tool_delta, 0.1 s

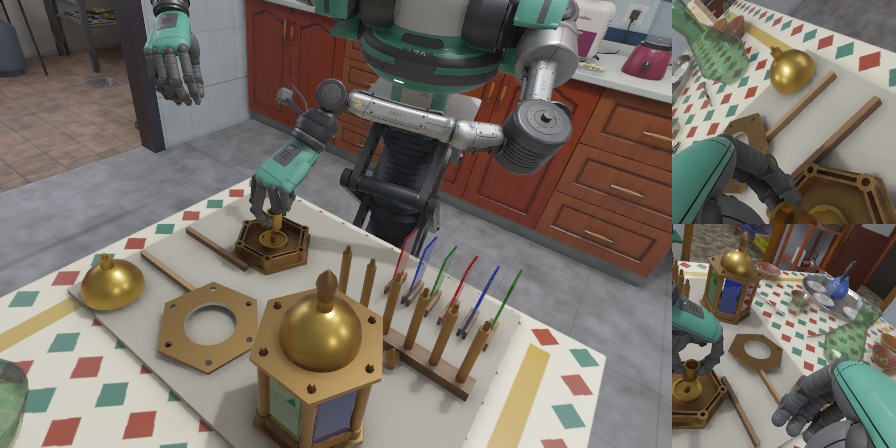R -226 270 721, 25 96 -9, 3 -10 -99, 30, tips 15 24 124, 21 69 126, 4 69 125, -12 70 122, -28 72 109. L -68 422 584, 0 100 1, 71 -1 70, 19, tips 15 -29 124, 24 -62 125, 6 -63 125, -10 -43 56, -22 -42 51. Base. Camera 515, 6 60 80, 99 -10 0

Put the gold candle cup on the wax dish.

R500500500500500500499t500501500i500500500m500500500r500500500 L500500515500500500485t501483495i499507498m500508497r500500500l501500500 B500500500
